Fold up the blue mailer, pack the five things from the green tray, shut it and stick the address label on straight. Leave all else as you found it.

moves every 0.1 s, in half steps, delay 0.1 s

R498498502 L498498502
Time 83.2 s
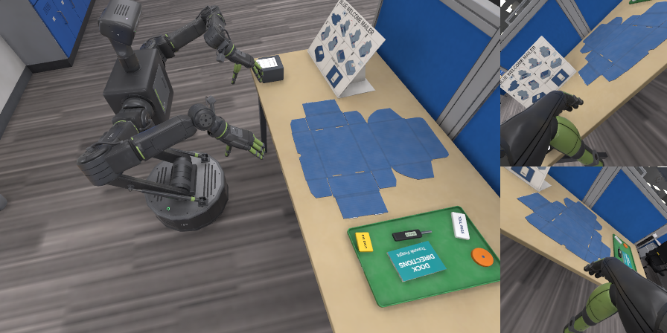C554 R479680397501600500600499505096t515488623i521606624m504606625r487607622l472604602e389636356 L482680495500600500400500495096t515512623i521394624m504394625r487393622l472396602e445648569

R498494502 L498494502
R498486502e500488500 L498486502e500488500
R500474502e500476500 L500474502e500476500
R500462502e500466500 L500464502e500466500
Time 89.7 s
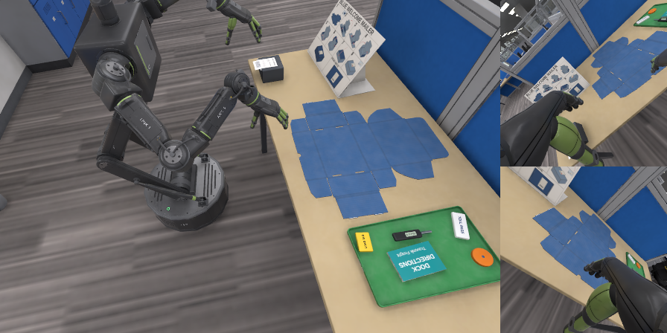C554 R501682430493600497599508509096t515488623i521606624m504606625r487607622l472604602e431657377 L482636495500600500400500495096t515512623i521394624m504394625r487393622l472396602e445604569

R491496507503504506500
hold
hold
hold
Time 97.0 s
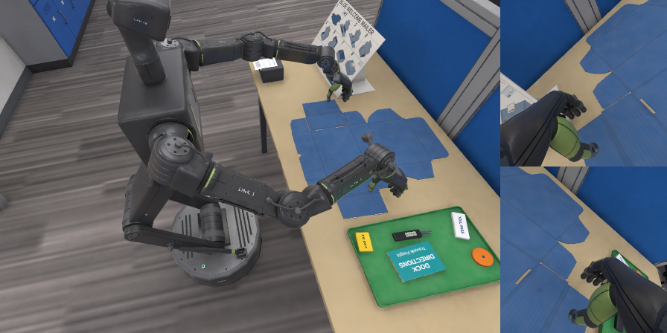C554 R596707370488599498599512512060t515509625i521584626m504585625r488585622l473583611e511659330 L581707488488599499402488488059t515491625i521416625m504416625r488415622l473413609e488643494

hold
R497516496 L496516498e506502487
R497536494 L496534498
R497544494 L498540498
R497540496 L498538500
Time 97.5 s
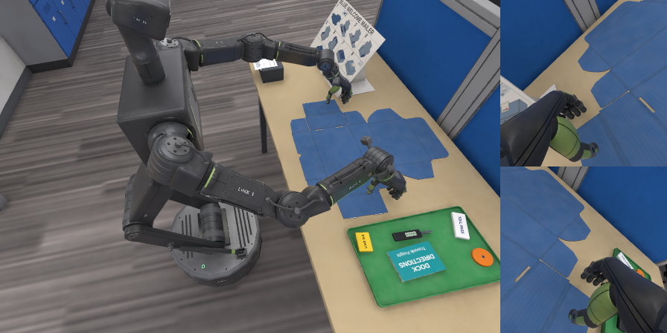C554 R596712369488599498599512512060t515509625i521584626m504585625r488585622l473583611e510660331 L581712488488599498402487488059t515491625i521416625m504416625r488415622l473413609e489645491

R496522498 L496522500
R496504500
hold
hold
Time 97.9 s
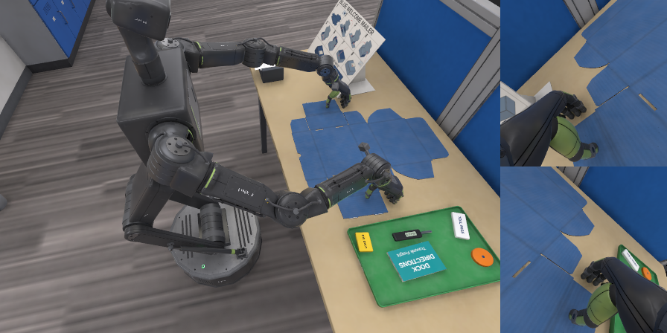C554 R596717369489599498599512512060t515509625i521584625m504585625r488585622l473583611e509662331 L581716488488599498401488488060t515491625i521416625m504416625r488415622l473413609e489646490

R496500500 L494500499
R488502499 L488500499
R478502497 L476502497
R461502493500500502500 L457502493
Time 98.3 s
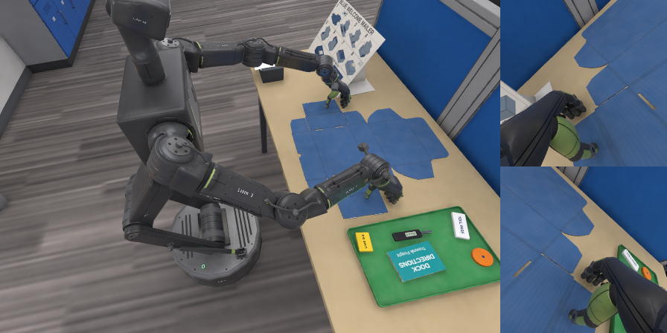C554 R595717369489599498599511512061t515509625i521586625m504585625r488585622l473583611e508663329 L580716488488599498401488488060t515491625i521415625m504416625r488415622l473413609e487646493

R445502489 L439500491
R439500489500498502500 L431500490i500502501
R439500489i500497500 L431500490500498502500i500502501
R439500489 L433500490i500503500
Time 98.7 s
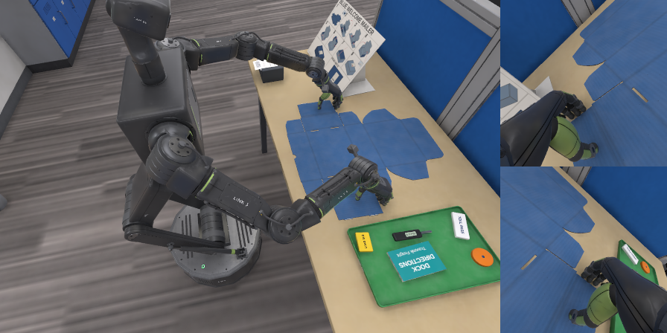C554 R584716367489599498599511513061t515509625i521586625m504585625r488585622l473583611e501667319 L569716486489599499401489488061t515491625i521414626m504415625r488415622l473413609e477646507

R439502491 L433500490i500503500
R441502491500498502500i500498500 L433500488500498502500
R441500489 L433500488
R441500489500498504500m500499500 L435500488
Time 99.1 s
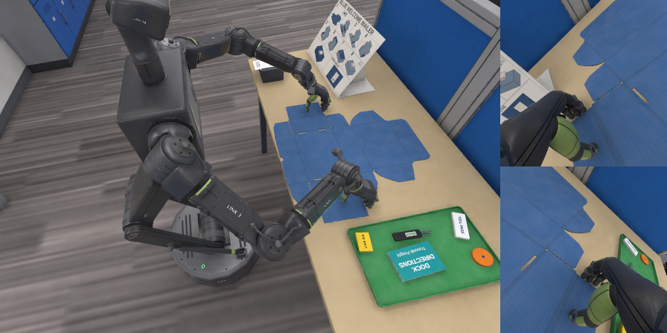C554 R572716365489599498598511514060t515509625i521585625m504585625r488585622l473583611e494669310 L555716483489599499402489486060t515491625i521416626m504416625r488415622l473413609e468645515

R441502489i500498500 L435500490500498502500
R439502489500498502500 L435500490
R439502489 L433500488
R441500489500498502500i500498500 L433500488498498502500i500502499
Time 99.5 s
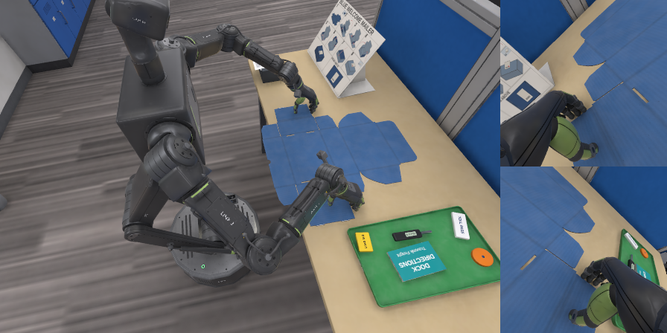C554 R559716363489599498598511515060t515509625i521584625m504584625r488585622l473583611e488670302 L541716481489599499402489485060t515491625i521416626m504416625r488415622l473413609e459645521

R441500489 L435500490
R441500489 L437500488
R445500489500498502500 L441500489
R464500494 L461500493i500500501
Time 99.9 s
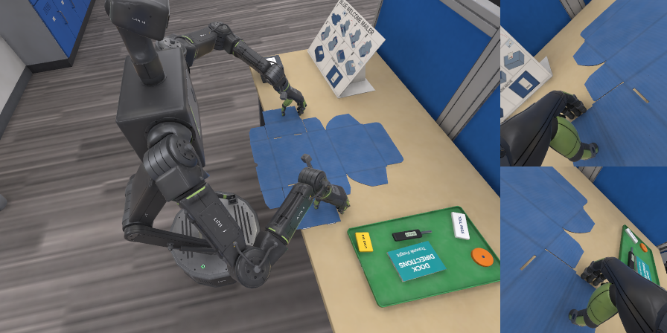C554 R547716360489599498598511516060t515509625i521584625m504584625r488585622l473583611e481669296 L528716479489599498402489484059t515491625i521417625m504415625r488415622l473413609e451645525

R486500498 L486500498500498502500
hold
L500500500i500499500
R500494500 L500494500
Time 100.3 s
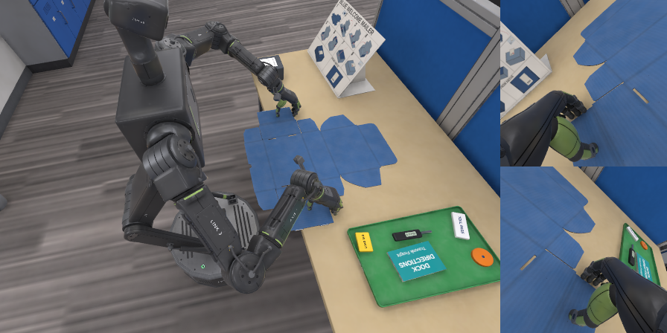C554 R544716360489599497598512516059t515509625i521583625m504584625r488585622l473583611e480669295 L525716478488599498402488483059t515491625i521418626m504416625r488415622l473413609e450645526

R506462501i501500500m500501500 L506462501
R512430501i500501500 L512432501i500498500
R508444499 L508446501i500499500
R502480500 L502478500
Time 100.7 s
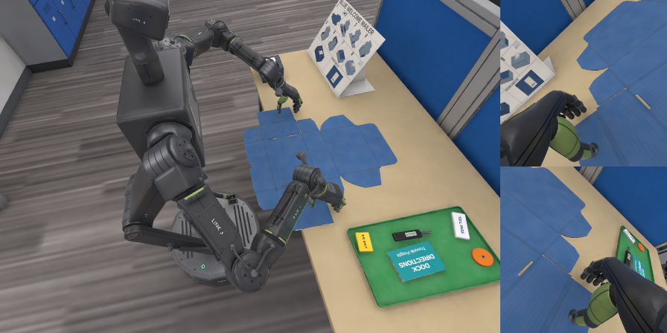C554 R546707360489599498598512516059t515509625i521583625m504584625r488585622l473583611e483666295 L526707478488599497402488484060t515491625i521416626m504416625r488415622l473413609e451642526

Ri500501500
hold
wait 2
L500500500
hold
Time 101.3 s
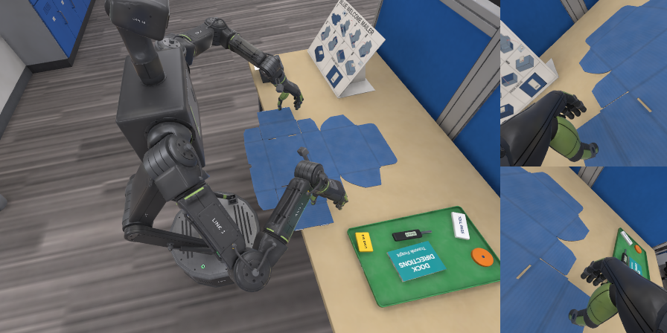C554 R546707360488599497598512516060t515509625i521584625m504584625r488585622l473584611e484667295 L526706479488599497402488483060t515491625i521415626m504416625r488415622l473413609e451642526

hold
hold
B496500500
B483500501
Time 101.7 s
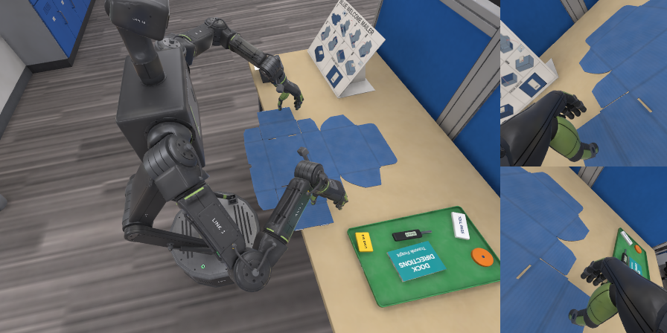C554 R546707360488599497598512516060t515509625i521584625m504584625r488585622l473584611e483667295 L526707479488599497402487484060t515491625i521415626m504416625r488415622l473413609e450642526

L496496500 B468499501
B458499501
R488492497 B457499501
B466499502
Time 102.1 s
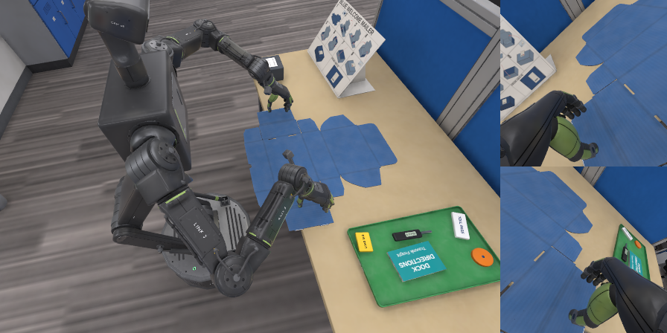C554 R529706357489599497598511517060t515509625i521584625m504584625r488585622l473584611e467666292 L509706476489599498402488483060t515491625i521415626m504416625r488415622l473413609e434642523

B482500501
hold
hold
hold
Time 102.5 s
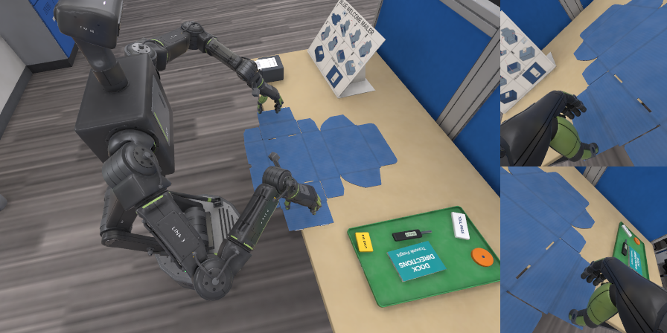C554 R526707357488599497598512517060t515509625i521584625m504584625r488585622l473584611e464667292 L506707475488599497402487483060t515491625i521415626m504416625r488415622l473413609e430642522

hold
hold
hold
hold
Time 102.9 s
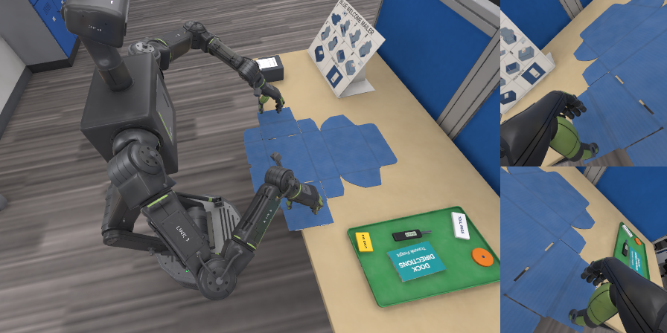C554 R525706357489599497598512517060t515509625i521584625m504584625r488585622l473584611e463666291 L505706475488599498402488483060t515491625i521415626m504416625r488415622l473413609e430642522

R502500500
hold
Lt500498500i500502500m500502500r500502500l500503500
R508496497508506503500 L499496476501500490500t500489500i500512500m500512500r500512500l500512500
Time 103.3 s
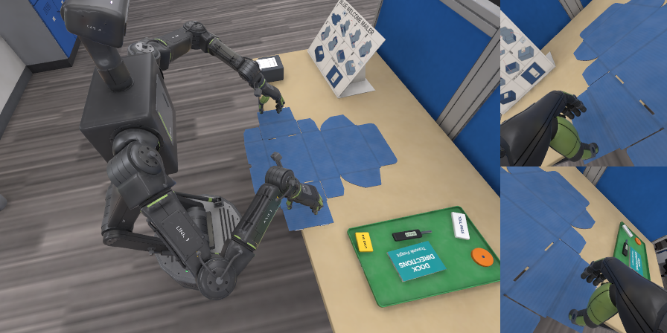C554 R526707357488599497598512517060t515509625i521584625m504584625r488585622l473584611e463666292 L506707475488599497402488483060t515491625i521416626m504416625r488415622l473414609e430642522

R525494495521512511500 L503494442504500480500t500489500l500512500
R533494494529516514500 L508494420505502474500t500489500i500512500m500512500r500512500l500511500
R537494492529518514500 L510492417506502470500t500490500i500513500m500512500r500512500l500512500
R535494492529518514500 L506494418506500470500t500490500i500512500m500512500r500512500l500512500
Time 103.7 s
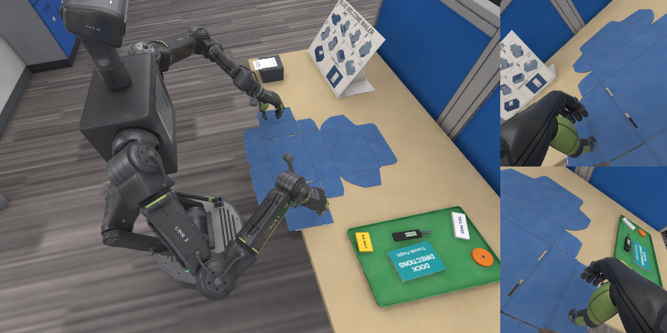C554 R532706356480596517598519509060t515509625i521584625m504584625r488585622l473584611e464667292 L508706460506600501402506484031t515478625i521431626m504431625r488430622l472429609e435648518

R535492494529518512500 L499496421505500472500t500489500i500507500m500505500r500506500l500505500e537540462
R535494494529518514500 L491500422506500470500t500495500i500504500m500504500r500504500l500503500e533544460
R533494496527518513500 L483502427506500466500t500496500r500502500e523552456
R533494496527518513500 L474506430504500466500t501497499i500504499m500503500l500502500e516558454
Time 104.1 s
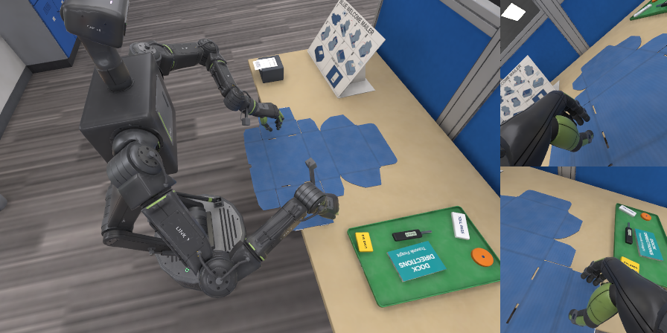C554 R540705356474588540596528501060t515509625i521584625m504584625r488585622l473584611e465668294 L508706444528596505406529484015t515469625i521439626m504439625r488438622l472436609e442659509

R533494496529518514500 L468508434504500466500t500498500i500501500m500501500e510558451
R533496494529518514500 L466510433506500466500t500499500e509560445
R533496496527518511500 L466510433506500464500i500499500e507558438
R532496500527518511500 L467514438506500466500e503556440
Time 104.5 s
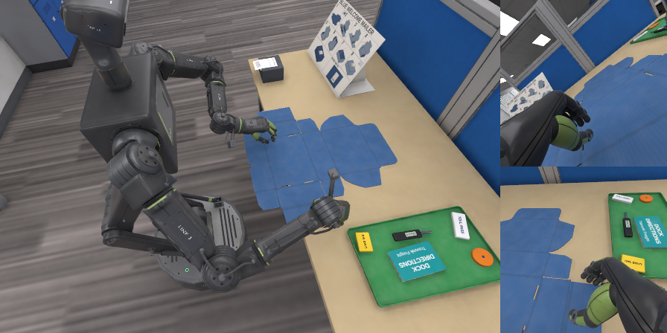C554 R548704355473574562592538495060t515509625i521584625m504584625r488585622l473584611e468669298 L502708429552585509416552486011t515467625i521440626m504440625r488439622l472437609e444671497

R532494500527518513500 L470516446506500470500e501548444
R530496504529518514500 L476526465503500478500e495536459
R529494508529518514500 L484536486502500486500
R529496510527518513500 L492538499
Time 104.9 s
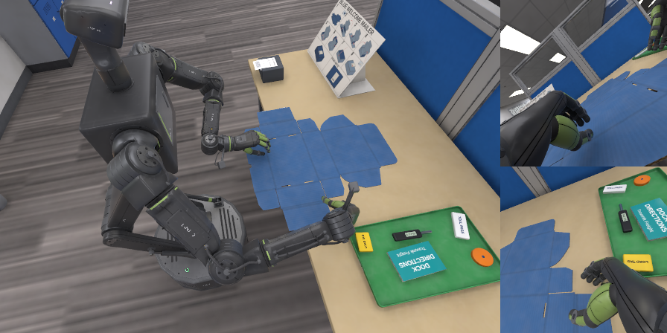C554 R555702356475555580587549493060t515509625i521584625m504584625r488585622l473584611e471671303 L497713421565575511426566488012t515467625i521440625m504440625r488439622l472437609e443680488

R527496511527518513500 L498532502500502498500
R527496513529520514500 L500528502
R526496517527518513500 L502528502500500500500t500502500
R524496519527518513500 L500520502t500503500
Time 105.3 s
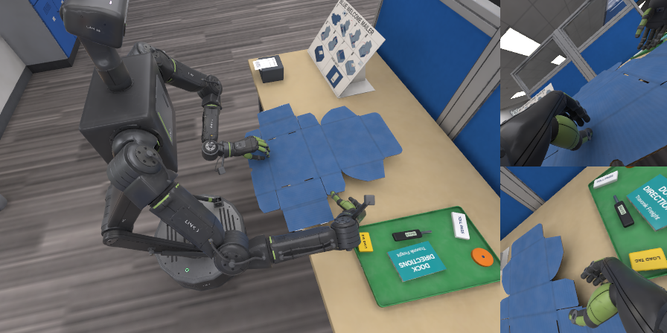C554 R562701360482535592580559493060t515509625i521584625m504584625r488585622l473584611e474672309 L497720421566574511427567488009t515464624i521440625m504440625r488439622l472437609e441682487

R524496521527518513500 L500508502
R524496521529518514500 Lt500504501
R523496523529518514500 Lt500505501
R523496523527518513500
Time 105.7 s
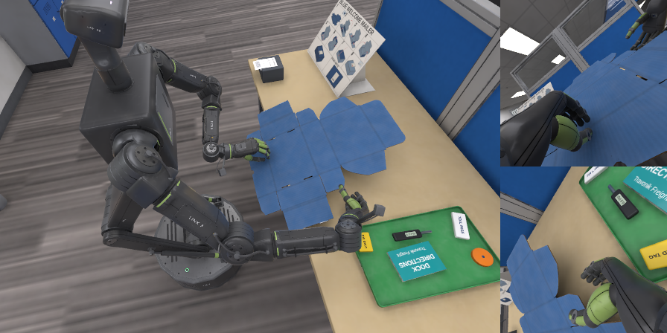C554 R568700364493512599572569497060t515509625i521584625m504584625r488585622l473584611e476673316 L498721421566574511427567488010t515465624i521440625m504440625r488439622l472437609e440682486

R523494523527518513500 Lt500505501
R521496525529518514500
R521496525529518514500
R514496518519514508500 Lt499504502
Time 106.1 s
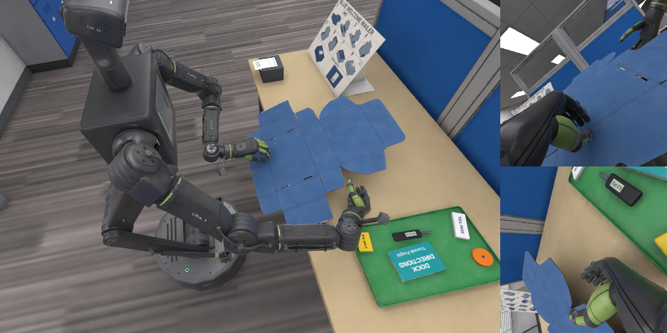C554 R574699369506491599565576503060t515509625i521584625m504584625r488585622l473584611e478674323 L498721421566574511427567488011t515467624i521440625m504440625r488439622l472437609e440682486

R505496507
hold
hold
R499492526 Lt500502500
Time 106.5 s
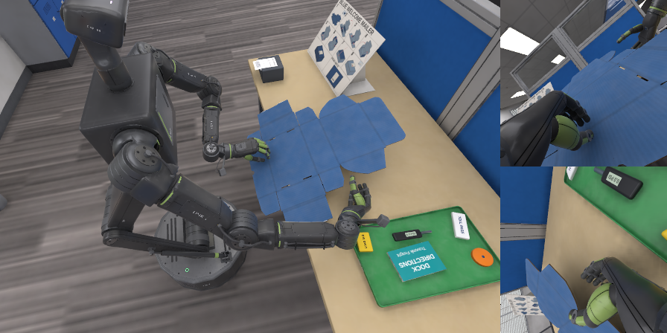C554 R575699370509488599564577504060t515509625i521584625m504584625r488585622l473584611e478675323 L498721421566574511427567488013t515468625i521440625m504440625r488439622l472437609e440682486

R502486553
R503482563 Lt500501500
R501482563 L498496502t500501500
R501482561 L500480500e510492503
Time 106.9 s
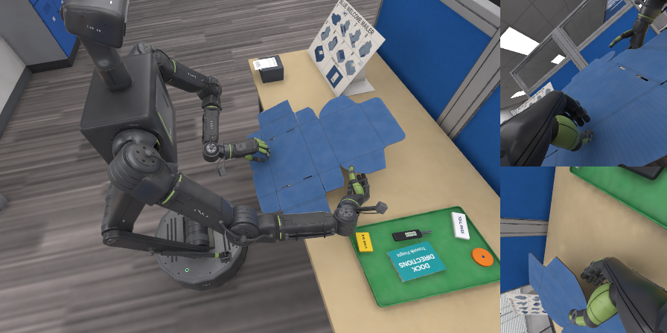C554 R576696382509488599564577504060t515509625i521584625m504584625r488585622l473584611e479676328 L497721421566574511427567488013t515468625i521440625m504440625r488439622l472437609e440682486

R501482557 L504460500e515486506
R502482534 L521452496500500496500t500499500e520484502
R499484512 L539452493501500492500t500498499e525484495
L562452487501500488500e534482486
